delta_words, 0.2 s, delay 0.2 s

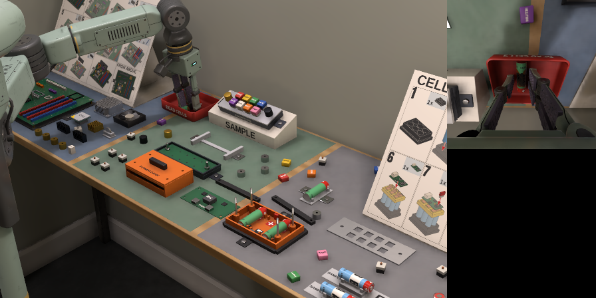R -123 826 1728, 10 99 10, -71 0 70, 28. Base. Camera 856, -2 49 87, 100 5 0

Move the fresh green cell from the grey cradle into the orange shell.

R right 2 up 31 near 6
